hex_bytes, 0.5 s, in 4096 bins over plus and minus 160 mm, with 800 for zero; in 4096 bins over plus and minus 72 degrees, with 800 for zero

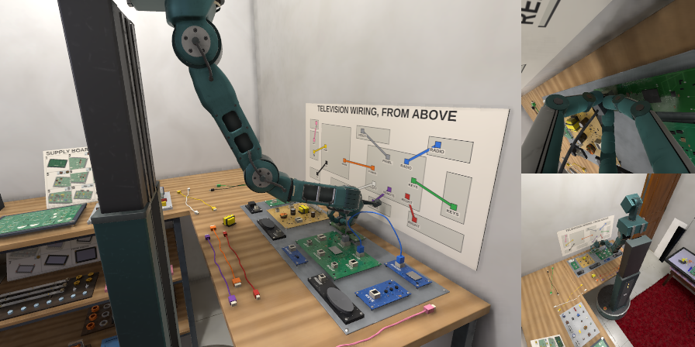R 276 460 905, 0 83 56, -58 46 -68, 7, tips 0 -17 150, 0 0 150, -16 9 151. Base. Camera 1294, -1 28 96, 100 5 0

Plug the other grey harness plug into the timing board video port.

80880A8427E9808803FFF8008008008027FD7CA800800800800800800
